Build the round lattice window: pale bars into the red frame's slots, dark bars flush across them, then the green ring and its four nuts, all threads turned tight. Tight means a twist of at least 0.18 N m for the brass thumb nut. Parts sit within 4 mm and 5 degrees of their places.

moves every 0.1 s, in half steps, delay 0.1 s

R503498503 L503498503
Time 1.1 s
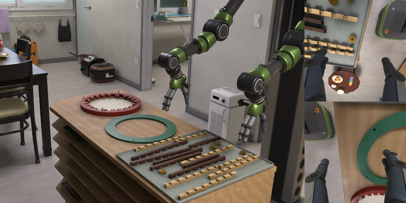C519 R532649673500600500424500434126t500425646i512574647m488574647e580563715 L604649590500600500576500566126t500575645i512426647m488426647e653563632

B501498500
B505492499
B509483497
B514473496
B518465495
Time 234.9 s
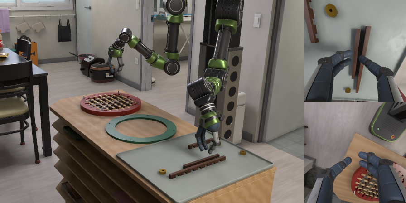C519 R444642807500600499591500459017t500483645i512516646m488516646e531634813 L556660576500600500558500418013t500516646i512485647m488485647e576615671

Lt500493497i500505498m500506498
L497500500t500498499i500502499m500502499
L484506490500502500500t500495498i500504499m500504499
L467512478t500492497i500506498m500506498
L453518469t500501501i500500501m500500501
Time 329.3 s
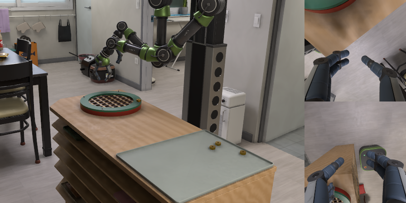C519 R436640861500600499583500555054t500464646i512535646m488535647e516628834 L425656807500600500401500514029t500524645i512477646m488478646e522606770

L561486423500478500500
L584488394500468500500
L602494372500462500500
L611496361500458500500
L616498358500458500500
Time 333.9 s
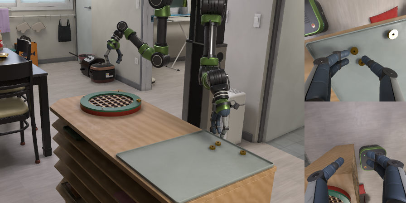C519 R436640861500600500583501555054t500464646i512535646m488535647e516628834 L575662613500600500529500404029t500524645i512477646m488478646e575622715

L500550503
L501534502
L501524502
hold
hold
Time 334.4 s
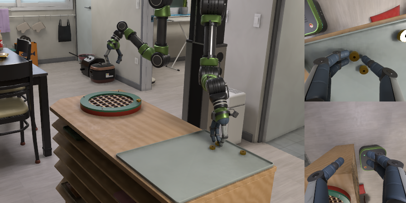C519 R436640861500600500583501555054t500464646i512535646m488535647e516628834 L574669613500600500529500404029t500524645i512477646m488478646e575623716

hold
hold
L501500502t500496500i500503500m500504500
Li500504500
Lt500496500m500505500
L501496502t500496500i500504500m500505500
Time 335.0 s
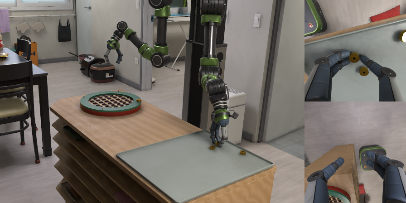C519 R436640861500600500583501555054t500464646i512535646m488535647e516628834 L574670613500600500529500404022t500520645i512480646m488481646e575623716

L500474503t500496500i500504500
L498450504500502500500t500500501i500499500m500501500
L487430513t500495498i500503499m500504498
L469424525500506500500t500490496i500507498m500508497
L435432551500510500500t500491496i500506498m500506498
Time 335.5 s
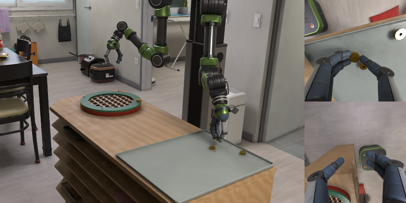C519 R436640861500600500583501555054t500464646i512535646m488535647e516628834 L573661615500600500528500404017t500517645i512483646m488484646e575623716

L405444576500516500500i500506498m500506498
L377460596500518500500
L365470606500520500500t500492496i500507497m500508497
L359482611500520500500t500490496i500508497m500509497
L357490613501522502500t500489496i500509497m500510497
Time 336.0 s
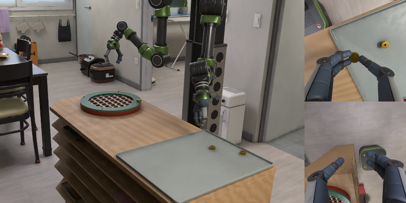C519 R436640861500600500583500555054t500464646i512535646m488535647e516628834 L547653635501600499514499401015t500516644i512483646m488484646e571626728

L356494614501522502500t500488495i500510496m500511496
L356496614501522502500t500487495i500511496
L356496614501522502500i500512496m500512495
L354496612501522502500
L354498612501522502500
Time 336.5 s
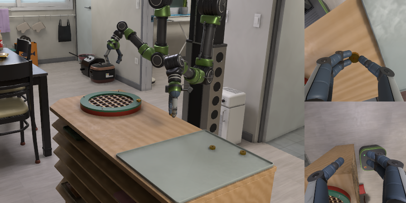C519 R436640861500600500583500555054t500464646i512535646m488535647e516628834 L518652657500600499499499400014t500516644i512484646m488485646e570627737

L354498612501522502500
L354496612501522502500
L357496613501522502500
L357496613501522502500
L356496614501522502500
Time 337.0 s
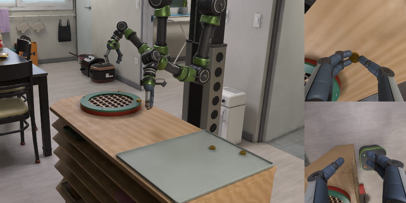C519 R436640861500600500583500555054t500464646i512535646m488535647e516628834 L492651677500600499486499401014t500516644i512484646m488485646e563626738

L354496612501522502500
L354496612501522502500
L356496611501522502500
L357496613501522502500
L357494613500522500500
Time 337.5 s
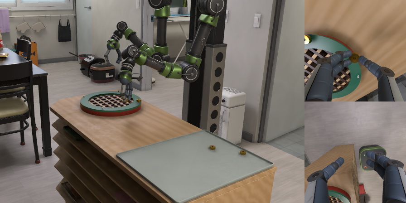C519 R436640861500600500583500555054t500464646i512535646m488535647e516628834 L460651702500600499469499405014t500516644i512484646m488485646e547622738

L357494613500522500500
L356494611501522502500
L356494611501522502500
L357494613501522502500
L359494611501522502500
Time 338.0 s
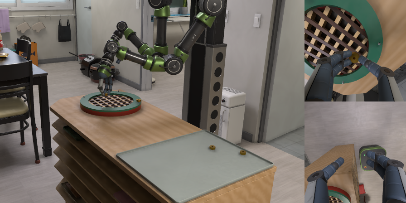C519 R436640861500600500583500555054t500464646i512535646m488535647e516628834 L433651722501600499457500410014t500516644i512484646m488485646e525612743

L363494608501522502500
L373494600500520503500
L397492580500516503500
L428490557500512503500
L460492530
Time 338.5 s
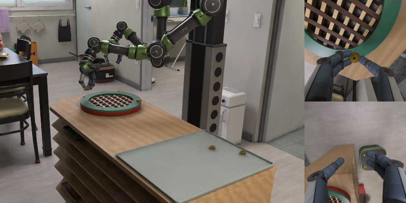C519 R436640861500600500583500555054t500464646i512535646m488535647e516628834 L409650741501600499445499416014t500516644i512484646m488485646e505594751

L483496514t500488496m500511496
L497500503
L500500500501500502500
hold
hold
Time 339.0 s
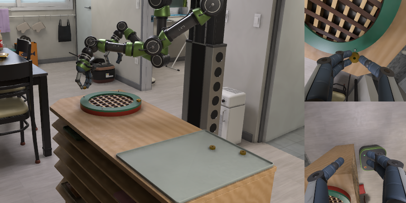C519 R436640861500600500583501555054t500464646i512535646m488535647e516628833 L407650743500600499444499417015t500516644i512484646m488485646e503591752

Lt500489496i500510496m500510496
hold
hold
hold
Li500509497m500509497
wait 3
L504498499
hold
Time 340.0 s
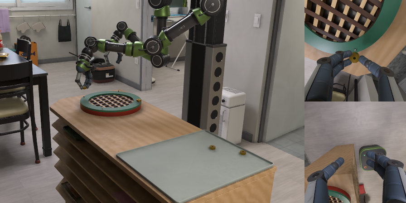C519 R436640861500600500583501555054t500464646i512535646m488535647e516628834 L407650743500600499444499417015t500516644i512484646m488485646e503591752

L506498498
hold
hold
hold
L500514500
L496532501
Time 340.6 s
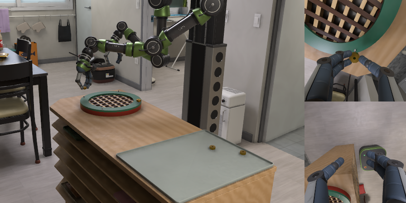C519 R436640861500600500583501555054t500464646i512535646m488535647e516628834 L407650743500600499444499417015t500516644i512484646m488485646e503592752

L496542501
L498542501
L503534500
L503524500
hold
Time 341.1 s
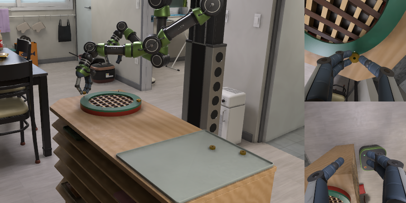C519 R436640861500600500583501555054t500464646i512535646m488535647e516628834 L406658743500600499444500417015t500516644i512484646m488485646e501589752

hold
L504502499
hold
hold
hold
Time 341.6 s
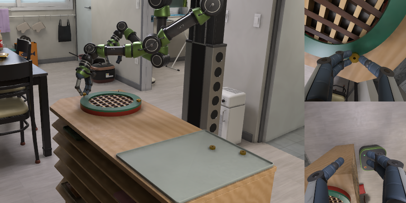C519 R436640861500600500583501555054t500464646i512535646m488535647e516628833 L406659743500600499444499417015t500516644i512484646m488485646e501589752

hold
L503498500t500490497
L503500500
L503504500
L504508499
L504512499
L504512499t500490497m500508497
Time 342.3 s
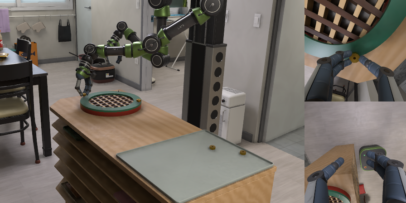C519 R436640861500600500583501555054t500464646i512535646m488535647e516628834 L406661743500600499444499417015t500517645i512484646m488485646e501588752

L504510499t500491497
L504508499i500508497
L504498499
hold
hold
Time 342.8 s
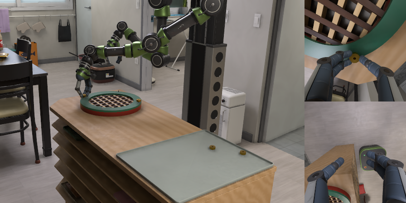C519 R436640861500600499583501555054t500464646i512535646m488535647e516628834 L406661743500600499444499417015t500517645i512484645m488485646e500588752

hold
hold
hold
L504498499500538500500
L503500500500578500500
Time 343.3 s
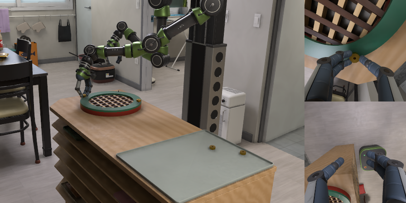C519 R436640861500600499583501555054t500464646i512535646m488535647e516628834 L406661743500600500437500422015t500517645i512484645m488485646e501589752

L503500500501610502500
L503500500501616502500
L502498499500586503500
L502498499500550503500
hold
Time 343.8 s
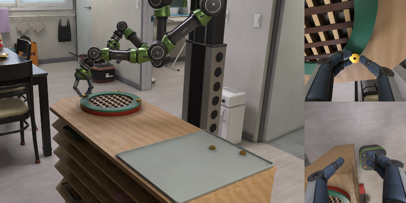C519 R436640861500600499583501555054t500464646i512535646m488535647e516628834 L406661743500600500405500469015t500517645i512485645m488486646e509599748

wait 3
Lt500495498i500504499m500504499
L503498497t500501500i500501500m500501500
Lt500502500i500499500m500499500
Lt500503500i500497500m500497500
Lt500503500i500496500m500496500
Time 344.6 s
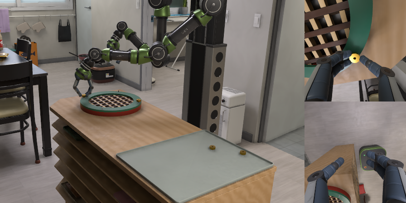C519 R436640861500600499583501555054t500464646i512535646m488535647e516628834 L406661743500600500404500472019t500520645i512483646m488484646e510599747

L502494499t500503500
L503476500i500499500
L506456498
L520452489500496500500
L540462473500492500500i500499500m500498500
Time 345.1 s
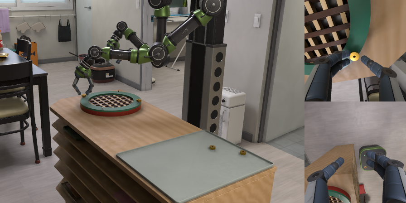C519 R436640861500600500583501555054t500464646i512535646m488535647e516628833 L406656743499600500404499471025t500522645i512480646m488481646e510600747

L572476446500482500500t500501500
L603486420500474500500i500498501m500497500
L627492403500468500500i500498501
L642496393500464500500
L648498391502462499500
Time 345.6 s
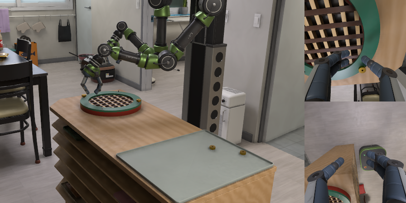C519 R436640861500600499583501555054t500464646i512535646m488535647e516628834 L428653725499600500412499453028t500523645i512478646m488478646e527613742

L649500388500462497500
L647500389500462497500
L646500388499462498500
L649500388499462498500
L649500388499462498500
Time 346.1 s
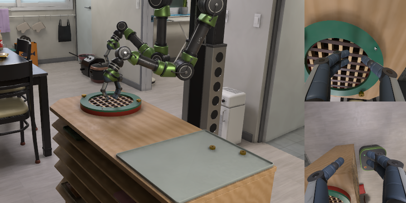C519 R436640861500600499583501555054t500464646i512535646m488535647e516628834 L454654705499600500425499434028t500523645i512478647m488478646e548623738

L649500388499462498500
L647500386500462500500
L647500386500462500500
L647500386499462498500
L647500389499462498500
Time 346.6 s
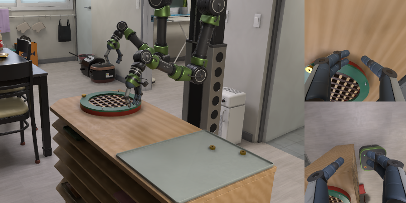C519 R436640861500600499583501555054t500464646i512535646m488535647e516628834 L486654680499600500447500415028t500523645i512478647m488478646e564626738

L647500389499462498500
L647500389499462498500
L646500388499462498500
L646500388499462498500
L646500388499462498500
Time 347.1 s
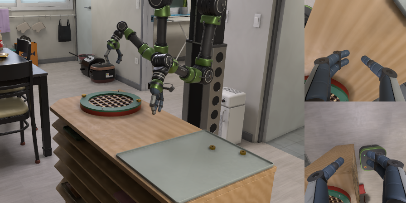C519 R436640861500600499583501555054t500464646i512535646m488535647e516628834 L512654660499600500468500405028t500523645i512478647m488478646e570627738

L647500386499462498500
L647498386499462498500
L647498386499462498500
L647500386499462498500
L646500385499462498500
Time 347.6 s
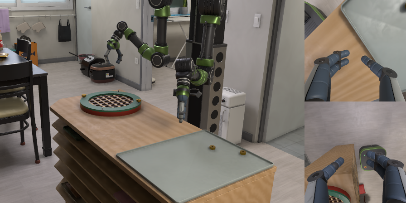C519 R436640861500600500583501555054t500464646i512535646m488535647e516628834 L541654637499600500494500400028t500523645i512478647m488478646e571626731

L646500385499462498500
L646498385499462498500
L647498386499462498500
L647498386499462498500
L647500386499462498500
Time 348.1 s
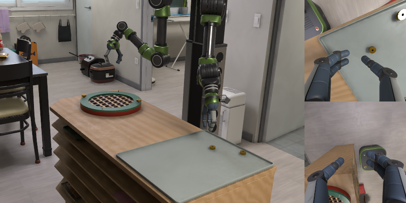C519 R436640861500600500583501555054t500464646i512535646m488535647e516628834 L572654612499600500523501403028t500523645i512478647m488478646e574622714

L644504389499462498500
L638510394499464498500
L612524413499470498500
L583536437499478498500
L548532463
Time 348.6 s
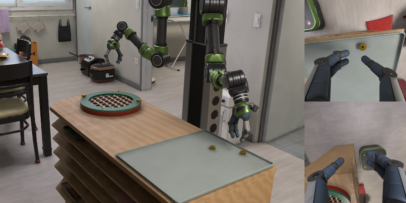C519 R436640861500600500583501555054t500464646i512535646m488535647e516628834 L595658595500600501542501409028t500523645i512478647m488478646e581613696

L522522482
hold
hold
L501500502
hold
hold
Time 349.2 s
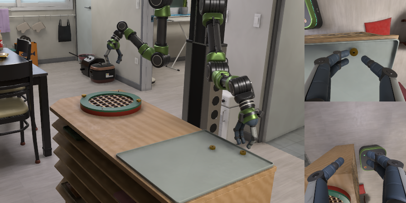C519 R436640861500600500583501555054t500464646i512535646m488535647e516628834 L597661592500600500544500410028t500523645i512478647m488478646e582612694

L500498503
hold
L497498505
L495498507
hold
hold
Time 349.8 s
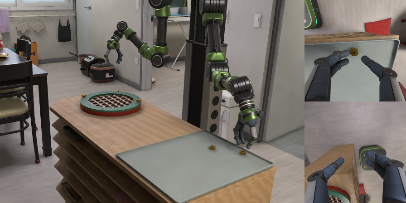C519 R436640861500600500583501555054t500464646i512535646m488535647e516628834 L597661593500600500544500410028t500523645i512478647m488478646e582612695

hold
hold
L500514503
L497532503
L497542503
L497540503
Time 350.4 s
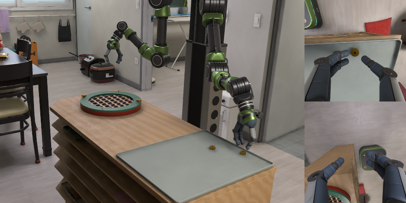C519 R436640861500600500583501555054t500464646i512535646m488535647e516628834 L596665593500600500544500410028t500523645i512478647m488478646e581612695

L500530503
L500522503
hold
hold
hold
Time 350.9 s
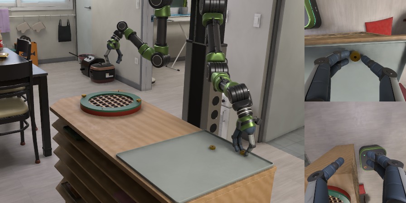C519 R436640861500600500583501555054t500464646i512535646m488535647e516628834 L596669593500600500544500410028t500523645i512478647m488478646e581612695

hold
L500500503t500496500i500504500m500503500
Li500505500m500504500
Lt500496500
L501494502t500496500i500505500m500504500
L501474502t500501500i500501500m500504500
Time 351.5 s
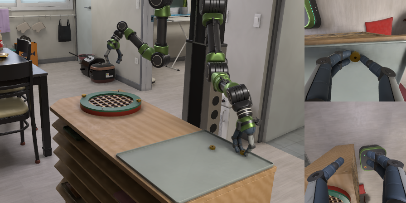C519 R436640861500600500583501555054t500464646i512535646m488535647e516628834 L596670593500600500544500410021t500520645i512482647m488481646e581612695

L499450506t500496499i500504499m500502500
L487430521498502501500t500488495i500510496m500507497
L468424542498506501500t500481492i500515494m500512495
L440432578501510502500t500484493m500510496
L416442608501514502500i500516494
